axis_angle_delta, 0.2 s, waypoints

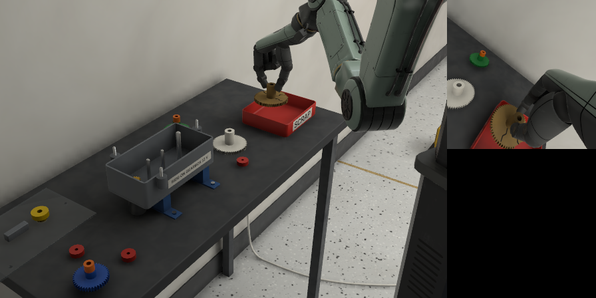R 591 -100 920, -1 1 -100, 90 43 0, 9, tips 20 36 148, 21 73 150, 8 54 76, -13 51 67. Camera -471 643 1528, 74 -42 -53, -50 -87 0

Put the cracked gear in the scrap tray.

position: 1.0 -2.9 -1.0; rotation: -0.51 -0.86 0.05 0.5; gripper: 0.0; thumb: 0.1 1.3 -0.3; index: 0.2 -1.2 -0.4; middle: 0.0 0.0 0.0; ring: 0.0 -0.1 0.1
